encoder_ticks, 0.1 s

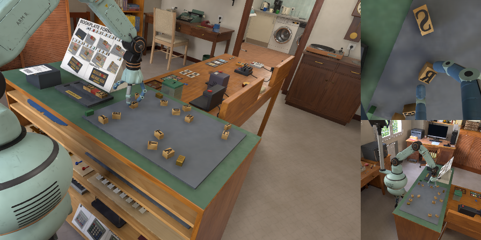R joints 93 42 95 11 44 80, -52 -540 902, 0 0 -100, -100 3 0, 101, tips 0 -111 126, 28 16 146, -28 16 147. Torso joints 276. Base. Camera -731 181 1412, 42 -75 -51, -81 -56 14
3108,2522,3132,2175,2550,2964,101,0,-111,126,28,16,146,-28,16,147,276,0,0,2048

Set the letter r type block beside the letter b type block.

3106,2532,3138,2179,2533,2961,101,0,-111,126,27,16,147,-28,15,147,276,0,0,2048
